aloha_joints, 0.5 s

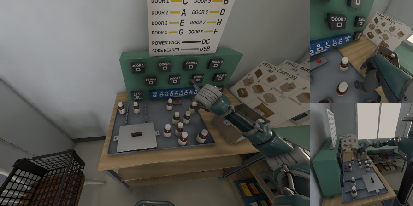R joints 53 51 -48 116 32 -108 105, 554 -243 143, 23 13 -96, 51 -86 0, 24, tips 15 20 124, 15 74 126, 6 44 74, -10 40 66, -22 39 59. Torso joints 672. Base. Camera 136 -1 578, 72 3 -69, 4 -100 0
[0.921, 0.885, -0.838, 2.033, 0.551, -1.880, 1.827, 0.25, 0.015, 0.020, 0.124, 0.015, 0.074, 0.126, 0.006, 0.044, 0.074, -0.010, 0.040, 0.066, -0.022, 0.039, 0.059, 0.672, 0.000, 0.000, 0.000]

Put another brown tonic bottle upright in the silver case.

[0.926, 0.736, -0.883, 2.042, 0.432, -1.977, 1.994, 0.25, 0.015, 0.019, 0.124, 0.015, 0.074, 0.126, 0.006, 0.044, 0.074, -0.010, 0.040, 0.066, -0.021, 0.039, 0.059, 0.672, 0.000, 0.000, 0.000]
